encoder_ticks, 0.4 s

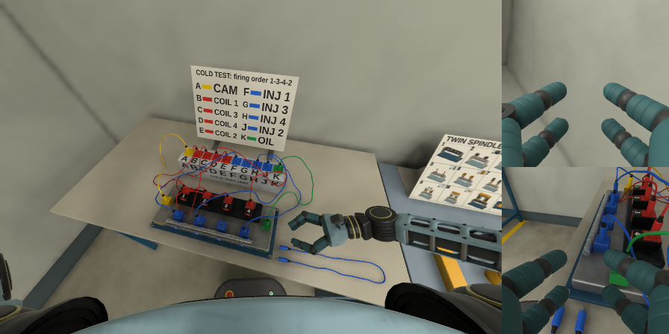R joints 24 88 -73 126 157 -38 -33, 268 -138 961, 1 93 -36, 100 -2 0, 30, tips 19 -23 131, 19 23 131, -19 23 131, -19 -23 131. L joints 20 55 20 115 2 -2 84, 499 410 1521, 65 -14 75, 61 -49 -62, 30, tips 19 23 131, 19 -24 131, -19 -24 131, -19 23 131. Torso joints 778. Base. Head -2 52. Camera 127 -1 1471, 61 -2 -79, -4 -100 0
2318,3045,1221,3477,3838,1620,1678,30,19,-23,131,19,23,131,-19,23,131,-19,-23,131,2276,2669,2275,3354,2070,2027,3007,30,19,23,131,19,-24,131,-19,-24,131,-19,23,131,778,0,0,2048,2025,2641

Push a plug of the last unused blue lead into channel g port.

2316,3048,1220,3475,3843,1616,1671,30,19,-23,131,19,23,131,-19,23,131,-19,-23,131,2277,2670,2275,3360,2070,2021,3007,31,19,23,131,19,-24,131,-19,-23,131,-19,23,131,778,12,41,1966,2026,2641
